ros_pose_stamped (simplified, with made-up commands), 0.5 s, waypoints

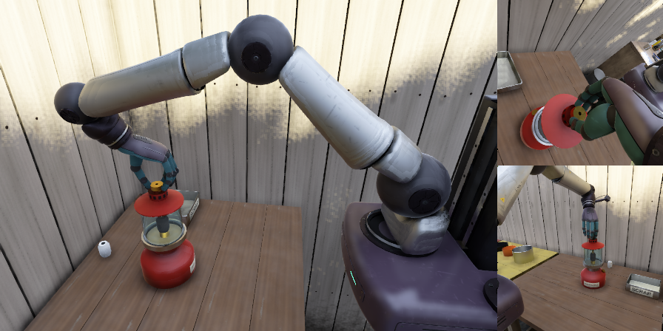R 581 -104 1094, 0 0 -100, -85 -52 0, 20, tips 17 31 123, 20 66 125, 3 67 125, -12 61 122, -28 63 110. Base. Camera 312 483 1457, 8 -88 -46, -100 -9 1
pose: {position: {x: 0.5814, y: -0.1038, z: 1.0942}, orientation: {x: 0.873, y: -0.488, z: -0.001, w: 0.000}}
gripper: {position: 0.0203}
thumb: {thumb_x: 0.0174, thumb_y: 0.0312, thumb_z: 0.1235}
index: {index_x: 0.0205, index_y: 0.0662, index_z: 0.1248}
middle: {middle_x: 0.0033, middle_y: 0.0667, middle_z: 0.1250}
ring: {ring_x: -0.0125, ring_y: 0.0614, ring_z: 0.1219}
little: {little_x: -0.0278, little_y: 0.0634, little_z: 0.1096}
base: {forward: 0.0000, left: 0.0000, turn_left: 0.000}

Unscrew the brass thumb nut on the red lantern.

pose: {position: {x: 0.5806, y: -0.0995, z: 1.0940}, orientation: {x: 0.998, y: 0.058, z: -0.002, w: 0.000}}
gripper: {position: 0.0053}
thumb: {thumb_x: 0.0177, thumb_y: 0.0612, thumb_z: 0.1105}
index: {index_x: 0.0199, index_y: 0.0483, index_z: 0.1189}
middle: {middle_x: 0.0043, middle_y: 0.0564, middle_z: 0.1217}
ring: {ring_x: -0.0125, ring_y: 0.0612, ring_z: 0.1220}
little: {little_x: -0.0277, little_y: 0.0633, little_z: 0.1097}
